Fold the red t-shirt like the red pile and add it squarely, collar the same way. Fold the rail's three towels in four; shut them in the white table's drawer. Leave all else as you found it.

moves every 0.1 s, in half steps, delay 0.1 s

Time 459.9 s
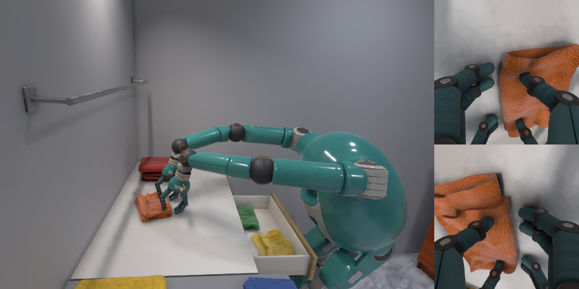C517 R453639493479595478591528530033t500474645i512523646m488525646e530573542 L464640468472596497410472467034t500526646i512476646m488475647e546577434

R519506500503500491500 L515504499504502492500i500498501
R521506499503500491500i500505502 L516504499503502491500i500497501
R523506499503500489500 L520506498503500489500i500497501
R527506498504500488500i500506502 L523506499504502488500t500499499i500496500
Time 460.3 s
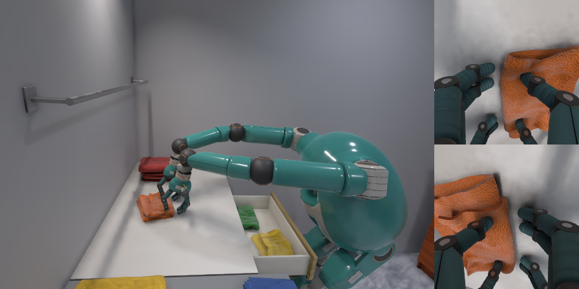C517 R457639493484597480593521530034t500473645i512523646m488525646e530573541 L467640468478597499408479468034t500527646i512477647m488475647e546577433

R532506496504502488500t500502500e503486503 L528506495505502490500t500498499
R538506494503502491500i500506501 L531506492503502491500
R544506492503502491500i500505501 L537504490503504491500
R547506491503502489500t500503500i500504501 L542504488503504489500t500497500i500501500
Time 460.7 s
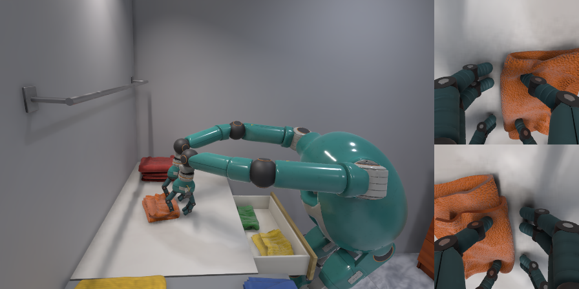C517 R464639492491598482594514530036t500473646i512526647m488525646e530570542 L473640467484599502406485469036t500528645i512473647m488475647e545576427

R551506487503504489500 L545504483503504489500
R553506487503504491500i500499500 L549506482503504489500t500497500i500502500
R554508486502504493500t500503500i500497499 L549506482501504491500t500497500
R554508486500504494500e504480518 L548506480501506496500
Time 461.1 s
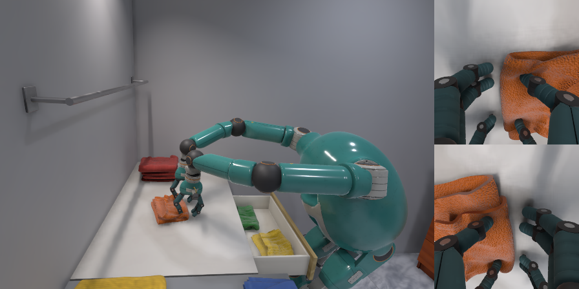C517 R474639489495599484596509527037t500473646i512528648m488525646e531567547 L483640464490599504405492472035t500527645i512474646m488475647e545574415

R554508484501504496500t500503500i500497499 L548506480501506496500
R556508484503504495500 L549506477501504496500
R555508482501504496500t500503500i500499500 L547508478501504496500
R551508483501504496500 L546508479
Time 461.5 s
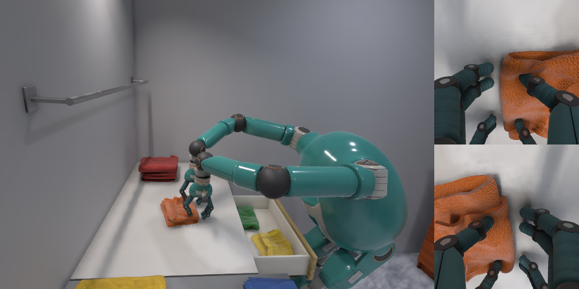C517 R485639485496599484597508524034t500474646i512525647m488525646e532562551 L493640460491599505403492475034t500526645i512475646m488475647e548573403

R549508484 L543506477501504496500
R547508484501504496500 L541506478
R545508483e501486497 L539506479499504496500
R541508484501504497500 L535506480
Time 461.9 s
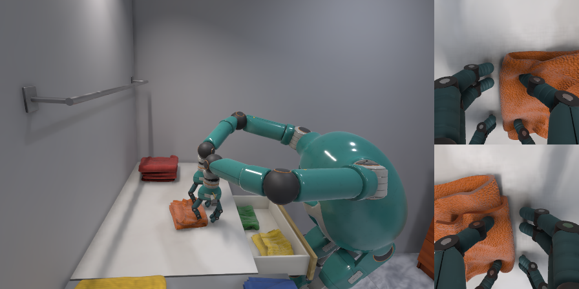C517 R495639482496599484597507521034t500474646i512525647m488525646e533560553 L502639456492600505403493478034t500526645i512475646m488475647e551571394

R539508485 L534508480501502497500
R535508486503502495500 L532508481501504497500
R534508487t500501500 L528506482
R532508487501502496500 L526506483499502496500t500499500
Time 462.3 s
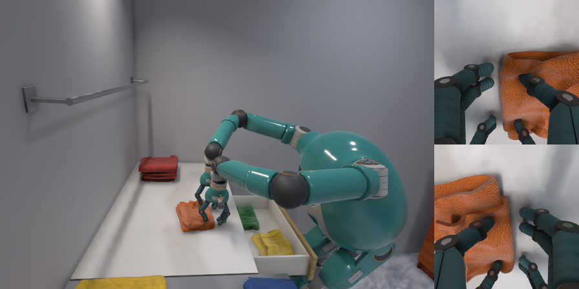C517 R502639478496599485598506519033t500475646i512525647m488525646e533557552 L508639452492600506402493481033t500525645i512475646m488475647e554570388

R530508488 L525506486
R528508489501502497500 L523508486
R519508494 L515508489501502497500t500500501
hold
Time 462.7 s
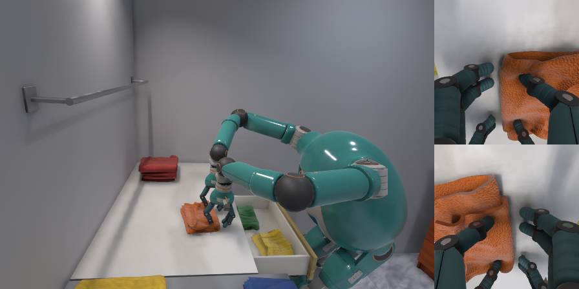C517 R508639476496599485598506518034t500474646i512525647m488525646e533556551 L513640449493600505402494482033t500526645i512475646m488475647e556570384

hold
hold
R504510501e499500496 L501508497e497498503
Re501500496 Le497496505
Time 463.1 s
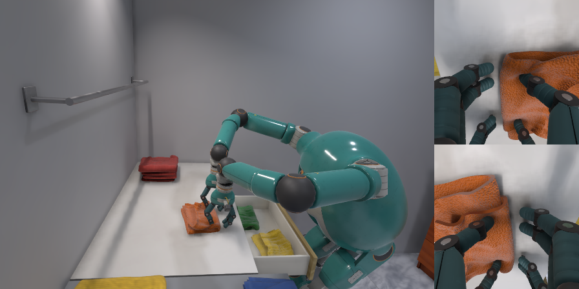C517 R508639476496599485598506518034t500474646i512525647m488525646e533556550 L513639449493600506402494482034t500526646i512475646m488475647e556570383

R504510501 L501510497
Rt500501500e500498494 Le501494504
Re499492492 Le500490506
R504512501e501490489 L503512497t500500499e501488508
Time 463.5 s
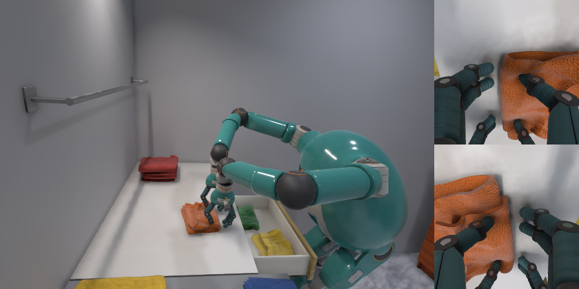C517 R508638475496599485598507518034t500474646i512525647m488525646e533554550 L513639449493600506402494482033t500526646i512475646m488475647e556568383

R504514501e501492489 Le503488509
Rt500501500e504488486 Le504484511
Re506488485 L502514499e504482513
Re508490485 Lt500500501e505482515
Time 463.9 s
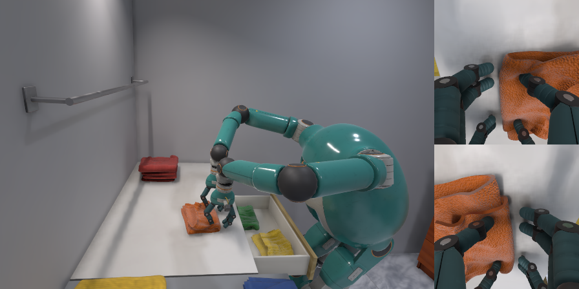C517 R508639475496599485598506518034t500474645i512525647m488525646e534551548 L513640449493600506402494482034t500526645i512475646m488475647e557563385

Re510490484 Le508482516
Re511492484 Lt500500501e511482520
Re515492482 Le513482521
Rt500501500e519494481 Lt500501501e514482525
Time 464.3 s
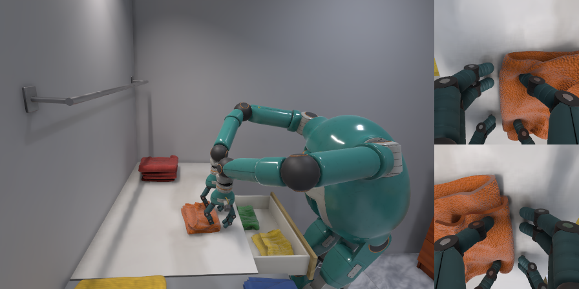C517 R508639475496599485598506518034t500474645i512525647m488525646e536547545 L513640449493600506402494482033t500526645i512475646m488475647e559558388

Rt500500501e523496480 L504512499e517486526
R505512503t500500501e523500482 Le517490526
R505510503e522504484 L501510497e516494524
R504510501e519506487 Le515496520
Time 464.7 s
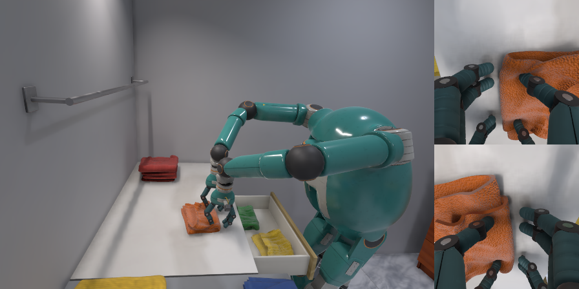C517 R508639475496599485598506518034t500474646i512525647m488525646e541544541 L513639449493600506402494482034t500526646i512475646m488475647e563553393

Re515506489 L501508497
R503508501 L501506497
Rt500500499
L502508499
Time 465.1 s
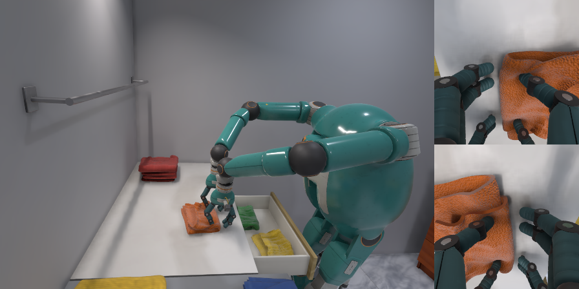C517 R508639475497599485598506518034t500474646i512525647m488525646e545544539 L513640449493600506402494482034t500526646i512475646m488475647e565552397

Lt500501500
L501506497
Rt500500501
Rt500496501i500504500m500505500 L501504497t500505501i500496500m500496500
R503500501500500500500t500494501i500505500 L502498499t500507501i500495500m500495500
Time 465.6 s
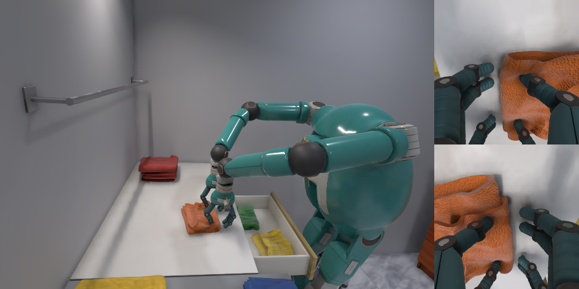C517 R508639475497599485598506518035t500473645i512525647m488525646e544544539 L513640449493600506402494482034t500526645i512475646m488475647e565552396

R503494501t500494501 L502492499498500501500t500508501
R502490499499500503500t500494501 L502490499499500504500t500507501
R500488500499500504500t500495501 L500490500499500504500
R494494500499500504500 L497494499499498504500t500503500
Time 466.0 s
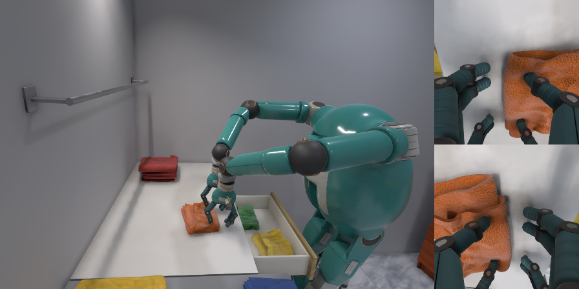C517 R508638475495599484598508518045t500468645i512530647m488530647e544543540 L514638449491599505402492482046t500533646i512470647m488470647e565551395

R489500499 L496500499499500504500
R491506499t500501500 L497508499500500500500t500500499
R496510499501500497500 L498512501t500497500
R498512501501500496500t500502500 L498512501501500496500
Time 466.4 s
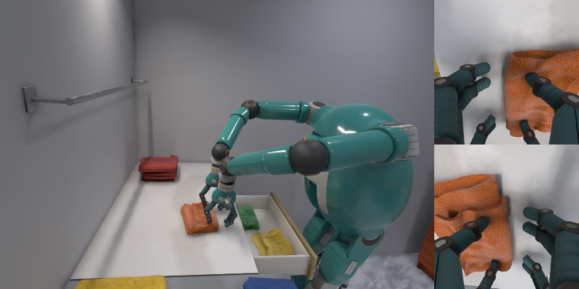C517 R507638475493599484598509518046t500467646i512530647m488530647e544543540 L513639449490599505402491482047t500534645i512470647m488470647e565550395

R502512499501500496500 L502512499t500497500
R509510497t500501500 L509510497t500497500
R519508494500502500500 L516508492
R526506489t500502500e504488492 L523506488499502498500
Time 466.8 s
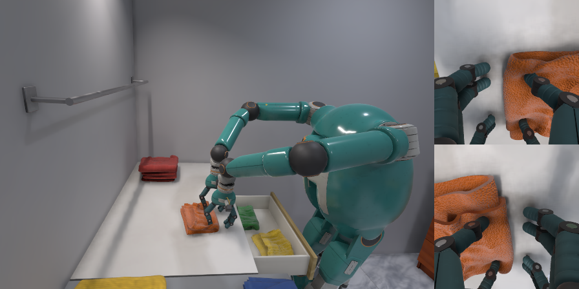C517 R507639475495599484598508517046t500467646i512530647m488530647e545544539 L514640449490599505402492482045t500533646i512470647m488470647e565551395

R530506488500502500500t500503500 L527506485500502500500t500497500
R534506487501504502500 L528508484500502500500t500496500
R537508486t500503500 L532510483498502501500
R543506484500502500500 L535506480499504503500
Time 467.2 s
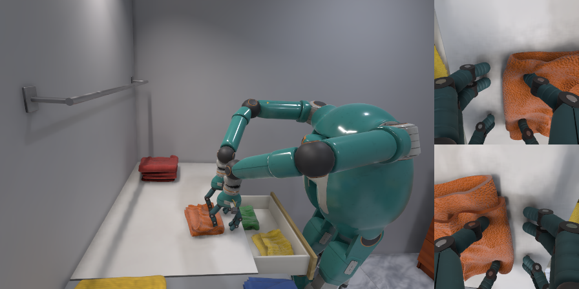C517 R513639472492598484598510515045t500468646i512530647m488530647e545541537 L519640446489599505402490484045t500532646i512470647m488470647e568550391

R545506483501504502500t500503500 L539506479
R547506482501504502500t500504500 L539506479500502500500t500497499
R546506480501502502500t500504499 L539506479498504501500
R543506484501502502500e503484476 L537506479498504501500
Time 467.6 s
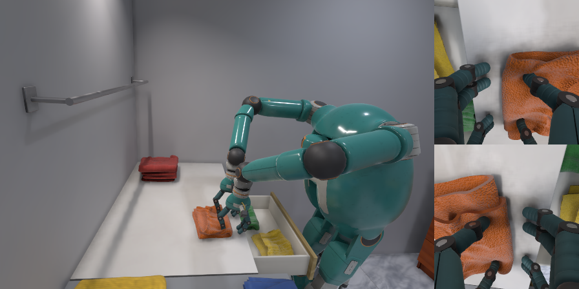C517 R522639468489598484598513512044t500469646i512529646m488530647e545537535 L526640442486599505402487486043t500531645i512470647m488470647e571548385

R541506484500504500500e503484476 L534506480499502503500
R537506486500504500500t500502500i500503501e504490480 L530506484t500498500
R534506487498502501500i500504501e505494484 L528506484500502500500
R528506491498502501500i500505501 L525506486
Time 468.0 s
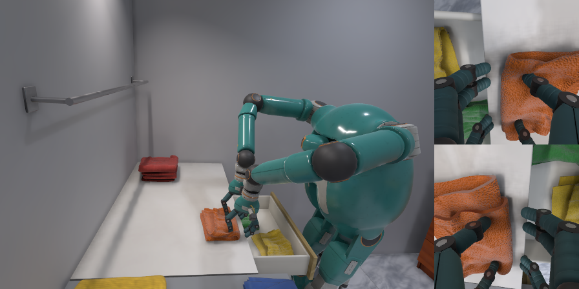C517 R530639465487598484598515510042t500470645i512527646m488530647e546534530 L533640439484599505402485488043t500530645i512471646m488470647e574547379

R527506491500502500500t500501500 L523506488500502500500t500499500
R517506494i500501500 L516506491
Ri500499500
Lt500499501
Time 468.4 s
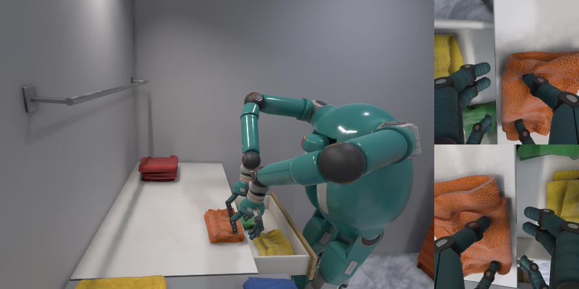C517 R534640464486598484598516509044t500469645i512531647m488530647e547532528 L536640437483598505402484490043t500531645i512470646m488470647e576546376

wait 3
L502504499t500499500 B500501500
R503504503 L501504502 B500502500
R504504505 L501506504 B500503500
R503504508 L501506504 B500504500
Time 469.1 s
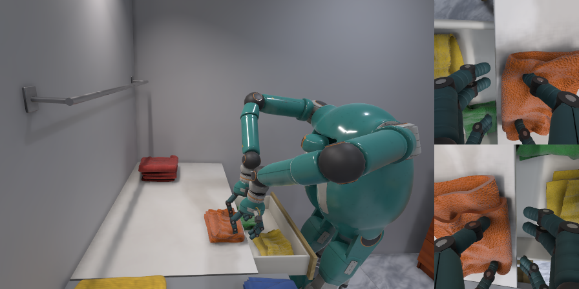C517 R534640464486598484598516509044t500469645i512530647m488530647e547532527 L536640437483598505402484490043t500531646i512470646m488470647e576546376

R501504510 L500506506 B500505500
R500504513 L499506509 B500506500
R501506515t500501501 L499504511 B499507500
R499506517 L498504513t500500499 B499508500
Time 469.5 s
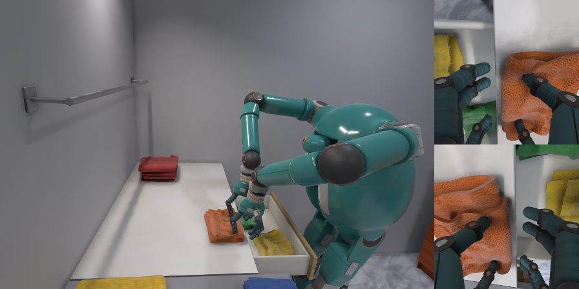C517 R534640463486598484598516509044t500469645i512530647m488530647e547532527 L536640437483598505402484490043t500530646i512470646m488470647e576546375

R500504519 L499506517 B500509500
R499506522 L500506519 B500510500
R499506523 L498506520 B500511500
R500504525t500501500 L497504522t500499501 B500512500
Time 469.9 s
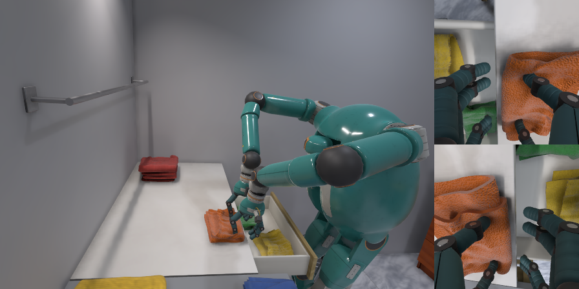C517 R534640463486598484598516509044t500469646i512530647m488530647e547531526 L536640437483598505402484490044t500531645i512470646m488470647e574547374

R498506526 L497504522 B499513500
R499506528t500501499e499494515 L497504524t500500501 B499514500
R499504528 L498504526e485500526 B500514500
R497506530 L496506527 B500514500
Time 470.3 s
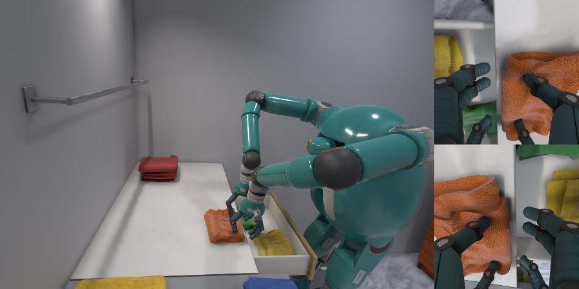C517 R534640463486598484598516509044t500469646i512530647m488530647e548530525 L537640437483598505402484490044t500531645i512470646m488470647e573548373

R497504530 L494504527 B499515500
R498506532 L497506528 B499516500
R498504532 L497504530 B500516500
R498504532 L496506531 B500516501
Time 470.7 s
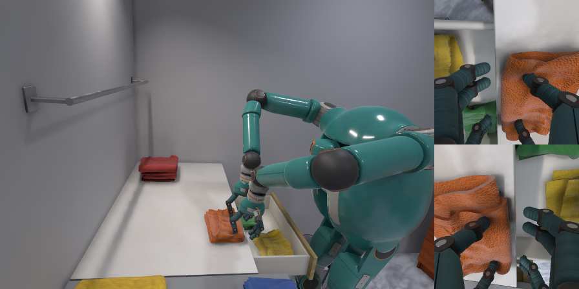C517 R534640463486598484598516509044t500469645i512530647m488530647e549529523 L537640437483598505402484490044t500531645i512470646m488470647e571549372

R497506535 L494506532 B499517501
R497504535 L496504531 B499517500
R498504532 L497504528 B499517500
R499506534t500501501 L496506531 B500517500
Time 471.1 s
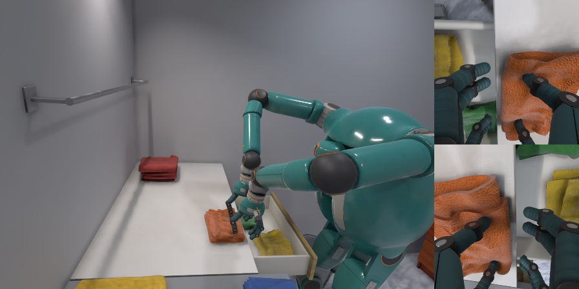C517 R534640463486598484598516509044t500469645i512530647m488530647e551528522 L537640437483598505402484490044t500531645i512470646m488470647e570550370

R497504535 L496506531 B500517500
R496504533 L496506531 B500516500
R498504532 L495504529 B499516500
R498504532t500499500e504494518 L495504529 B499516500
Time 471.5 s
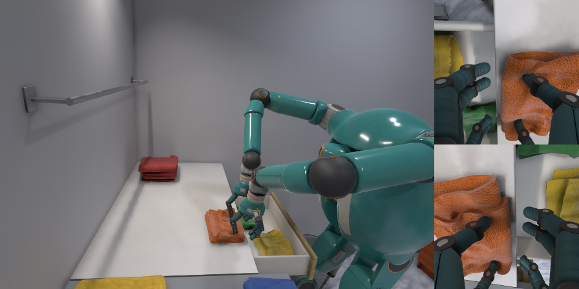C517 R534640463486598484598516509043t500470646i512530647m488530647e553527521 L537640437483598505402484490043t500531645i512470646m488470647e569552369

R498506532 L495506529 B499516500
R497506530 L496506527 B500515500
R497504528 L496504527 B500514500
R497504528 L496506527 B500514500
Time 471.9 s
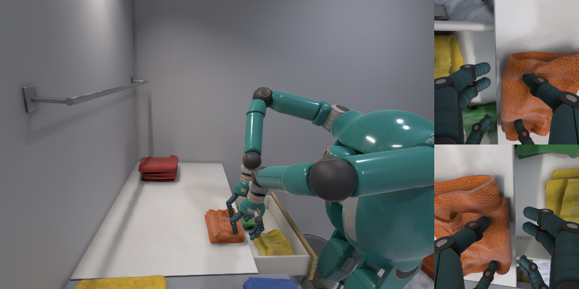C517 R534640463485598484598516509044t500469645i512530647m488530647e555526518 L537640436483598505402484490044t500531645i512470646m488470647e569553368

R499504528 L496504525 B499513500
R500504525 L497504522t500501501 B499512500
R499506523 L496506520 B500511500
R499506522 L496506520e497498524 B500511500
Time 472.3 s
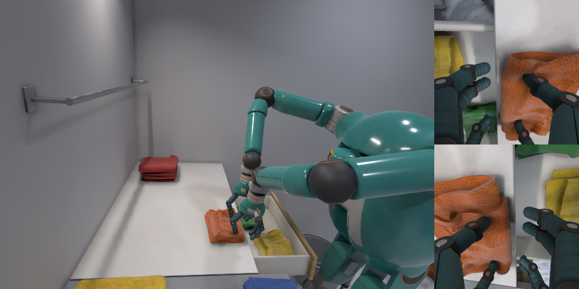C517 R534640463485598484598516509044t500469645i512530647m488530647e557525517 L537640436483598505402484489044t500531646i512470646m488470647e569554368

R498504520 L496504518e497498522 B500510500
R499504517t500500501 L497506516t500501500 B499509500
R499504515 L498506513 B499508500
R501504515 L497504511 B500507500
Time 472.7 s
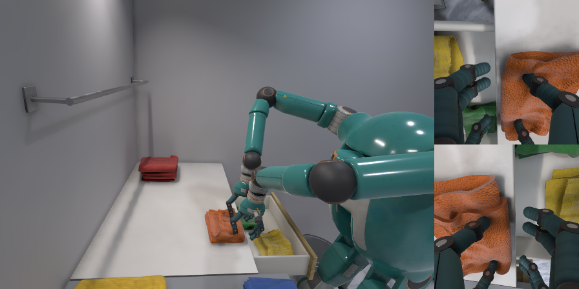C517 R534640463486598484598516509044t500469645i512530647m488530647e559525516 L537640436483598505402484489043t500531646i512470646m488470647e569554368

R501506510 L499506509t500501500 B500506500
R501506508 L497506505 B500504500
R500504506 L499504503 B500503500
R502504506 L499504503 B500502501
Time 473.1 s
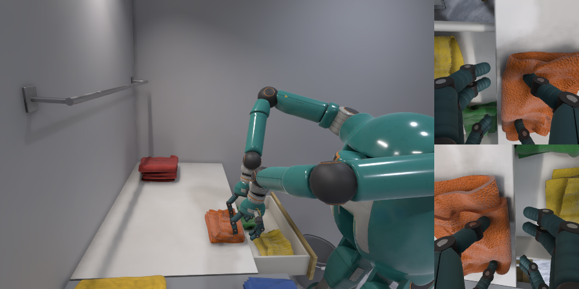C517 R534640463485598484598516509044t500469646i512530647m488530647e560525515 L537640436483598505402484490044t500531645i512470646m488470647e570554368

hold
hold
hold
R504504501500500506500t500500499 L504502501500500506500t500500501
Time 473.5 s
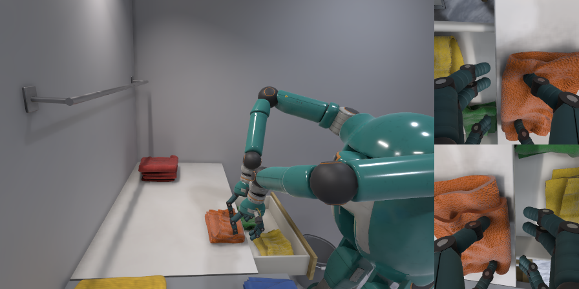C517 R534640463485598484598516509044t500469646i512530647m488530647e560524515 L537640436483598505402484489044t500532645i512470646m488470647e570554368

R509506501499500511500e504514518 L509504501498500513500
R515508501500502513500e506526530 L513508500498500513500
R515508501499502515500t500502500 L515508501499500515500
R515508499497502518500 L518508503497498518500t500498499
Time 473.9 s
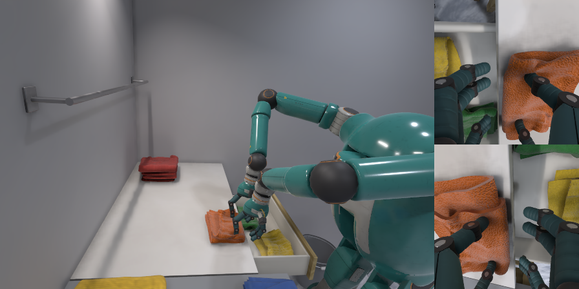C517 R535640463477596484596525509046t500467645i512530647m488530647e561527519 L538641436474597504404475490046t500533646i512470646m488470647e570554368

R516508499498502520500t500503500 L517510501498498520500t500497499
R517510501497500522500 L515512501499500522500
R515510501497502524500t500504500 L515512501497500524500t500496499
R515510499498502526500 L516510503496498525500
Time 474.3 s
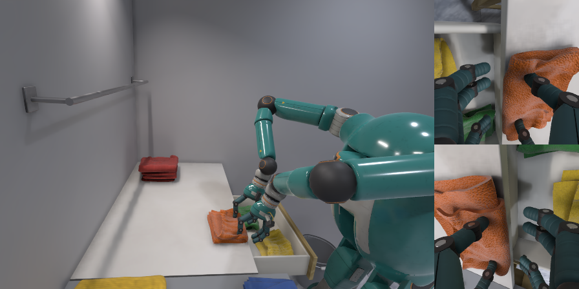C517 R538642463461591483591540507046t500467646i512530647m488530647e562535525 L541642437459591503409459489045t500533646i512470646m488470647e570554368

R515510499499502528500 L515512501496498527500
R513510500497502528500t500504499 L513512502496498527500e504516526
R512512498496502527500 L511510503496498527500t500497500e505516528
R510510499498502526500t500504499 L511510503496498527500e505520528
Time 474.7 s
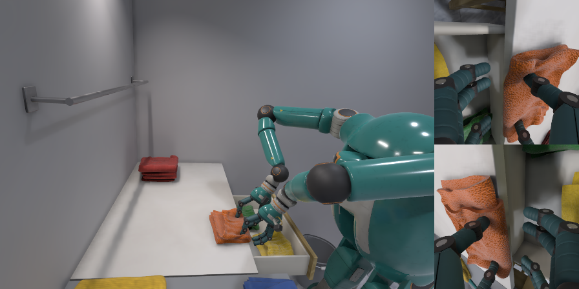C517 R540643463443580483581559505045t500468646i512530647m488530647e564546529 L543644437442581499419442490044t500532645i512470646m488470647e570557373

R510510499498502526500 L511510501498500526500
R510508499497500524500 L509508501497500524500t500496500
R508506499498500520500 L507508502499498522500
R506508500497502518500 L504508501498498520500
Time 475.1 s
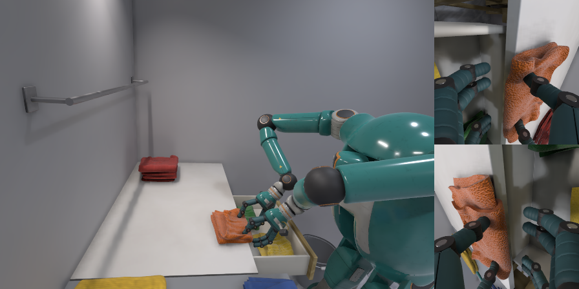C517 R541644463429568482569573504044t500469645i512530647m488530647e565557529 L544645437427569497432427491044t500531646i512470646m488470647e571562378

R504508499499502517500 L504508501497498516500
R504506501499500517500t500503500 L504508501498500513500e506510525
R504506501498500513500 L503506501498500513500t500497499e504502526
R502504499498500507500 L503504501499500509500
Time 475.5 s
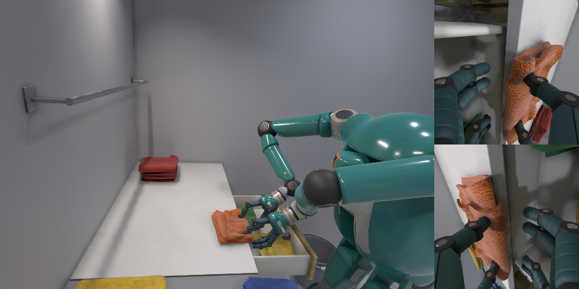C517 R541645463421558482559581503044t500469645i512530647m488530647e566564528 L545646437419559495441419491044t500531646i512470646m488470647e573565383

R502502499
hold
R502502499500500500500
hold
R500500500 L500500500
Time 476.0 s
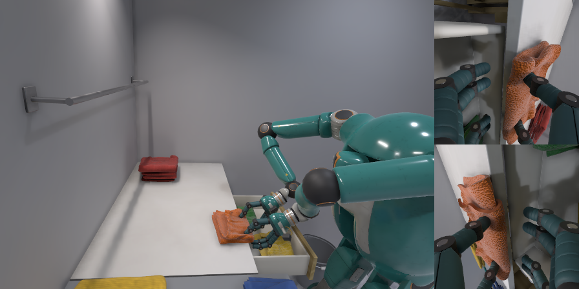C517 R542645463419557482557582502044t500469646i512530647m488530647e566566527 L545646437418557495444418492043t500531646i512470646m488470647e573566385

R500490500501500497500 L502492499501500497500
R502482499501500496500 L502482499501500496500t500498499
R500476500501500496500 L500476500501500496500
R498476501500500494500t500500499 L498476501501500496500
